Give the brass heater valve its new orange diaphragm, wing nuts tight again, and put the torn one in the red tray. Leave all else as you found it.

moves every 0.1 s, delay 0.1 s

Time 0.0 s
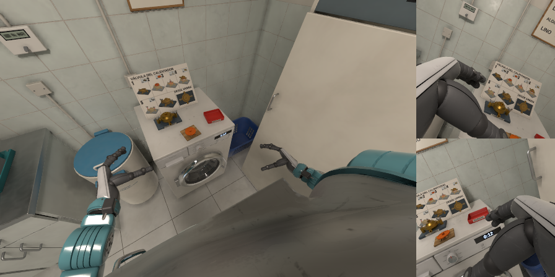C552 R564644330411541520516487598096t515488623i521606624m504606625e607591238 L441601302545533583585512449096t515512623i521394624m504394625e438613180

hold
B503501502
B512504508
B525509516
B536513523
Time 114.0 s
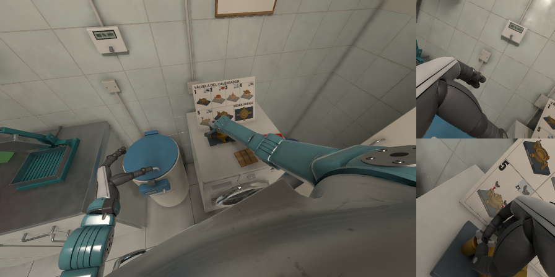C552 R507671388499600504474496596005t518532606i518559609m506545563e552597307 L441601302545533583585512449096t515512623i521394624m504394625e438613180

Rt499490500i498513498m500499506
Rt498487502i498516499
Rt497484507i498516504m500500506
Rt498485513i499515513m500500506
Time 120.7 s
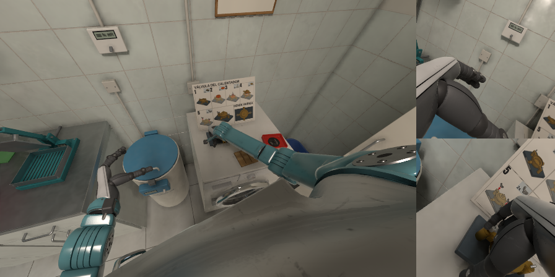C552 R506667375499600505474495596052t516499624i516589626m506544574e563603298 L441601302545533583585512449096t515512623i521394624m504394625e438613181

R500500510i501507499
R504500510i500509499
R506500509i499509499
R509500507i498507499
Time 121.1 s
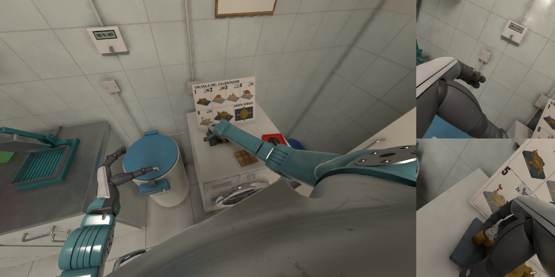C552 R506667379499600504473495596055t516499624i517594626m506544574e561602301 L441601302545533583585512449096t515512623i521394624m504394625e438613181

R511500504
R512500502i498503499
R511500500i497501499
R511501497
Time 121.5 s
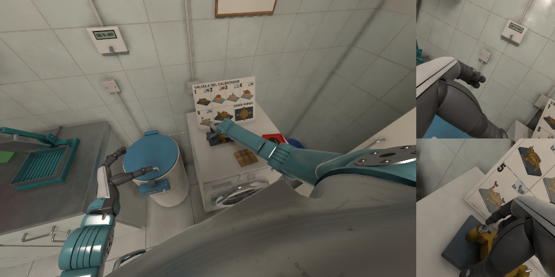C552 R510667380499600505473495596057t515499624i517598625m506544574e563601301 L441601302545533583585512449096t515512623i521394624m504394625e438613180

R510501495i497498500
R508500493i498496500
R506500491
R503501490i499494501
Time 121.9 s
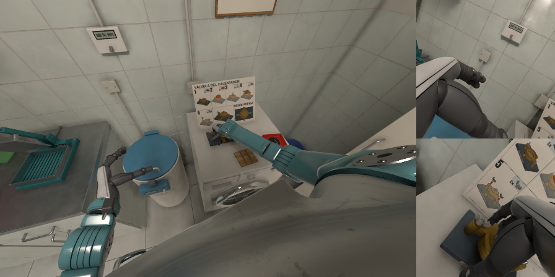C552 R513667377499600505473495596057t515499624i514599624m506544574e567602298 L441601302545533583585512449096t515512623i521394624m504394625e438613180

R500501490i500494501
R497500491i501493501
R495500492i501493501
R495501494i501493502
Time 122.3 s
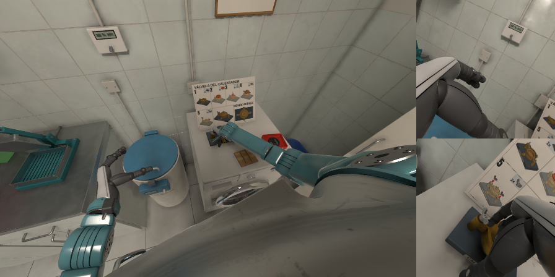C552 R512667374499600505474495596056t515499624i513596624m506544574e568603297 L441601302545533583585512449096t515512623i521394624m504394625e438613180

hold
Ri502496501
hold
Ri502499500
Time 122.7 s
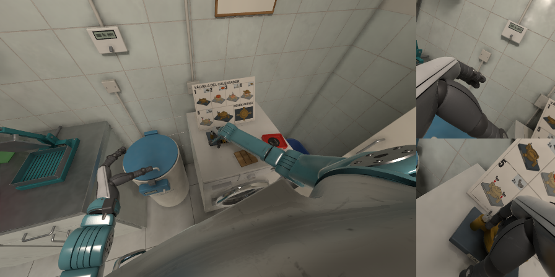C552 R512667373499600505474495596053t515499624i514591626m506544574e568604296 L441601302545533583585512449096t515512623i521394624m504394625e438613180

Ri502500500
Ri502501500
Ri502502500
hold
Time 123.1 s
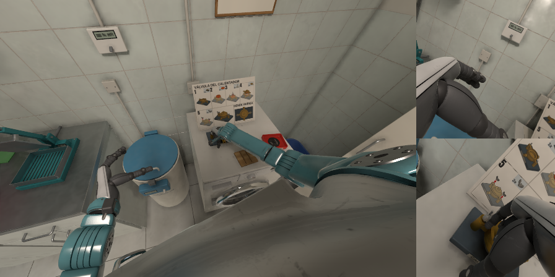C552 R512667373499600505474495596053t516499624i515591626m506544574e568604296 L441601302545533583585512449096t515512623i521394624m504394625e438613181

Ri501502500
Ri501503500
hold
R496500499i501503500
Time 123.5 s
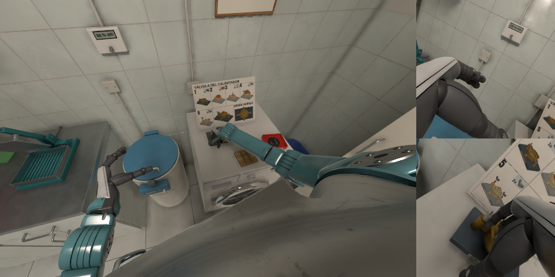C552 R511667373499600505474495596054t516499624i515593626m506544574e568604296 L441601302545533583585512449096t515512623i521394624m504394625e438613181

R493500498
R490499499
R489499500
R489500503
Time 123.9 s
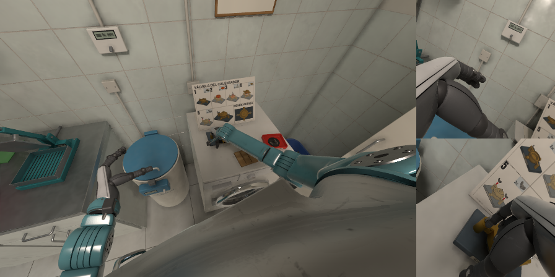C552 R509667372499600505474495596055t516499624i515594626m506544574e566604296 L441601302545533583585512449096t515512623i521394624m504394625e438613181

R490500505i502503499
R493499507
R496499509
R498500510
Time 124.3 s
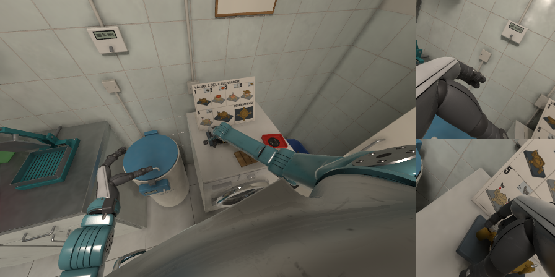C552 R506667374499600504473496596054t516499624i516592626m506544574e563604297 L441601302545533583585512449096t515512623i521394624m504394625e438613181

R500500510i500506499
R503500510
R506500510i499507499
R508500508
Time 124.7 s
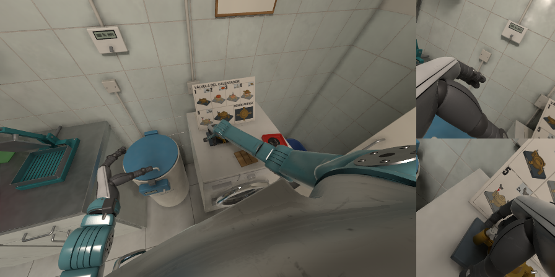C552 R506667378499600504473495596055t516499624i517594625m506544574e561602300 L441601302545533583585512449096t515512623i521394624m504394625e438613181

R510500505i498504499
R511500503e509497502
R511500501i497501500
R511501498
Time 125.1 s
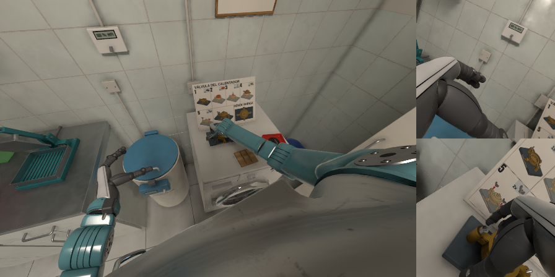C552 R509667380499600505473495596057t515499624i516598625m506544574e562601301 L441601302545533583585512449096t515512623i521394624m504394625e438613181

R511501495i498498500
R509501493i498496500
R506501492i499495501
R503501491i499495501
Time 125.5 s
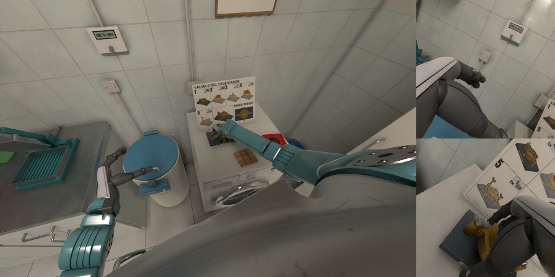C552 R512667378499600505473495596057t515499624i514599624m506544574e566601300 L441601302545533583585512449096t515512623i521394624m504394625e438613180

R501501490i500494501
R498501490i500493501
R495500491i501493501
R493500492i501493501
